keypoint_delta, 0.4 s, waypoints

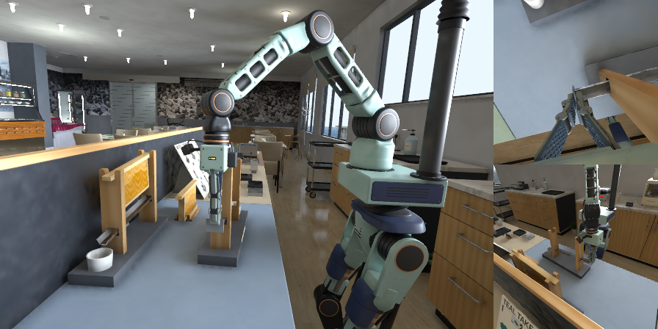R -70 248 652, 1 100 -5, 8 5 100, 3. Base. Camera 408, 1 17 99, 100 -4 0

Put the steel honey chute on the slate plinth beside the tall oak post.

R502499501498500505497499496 B500500500
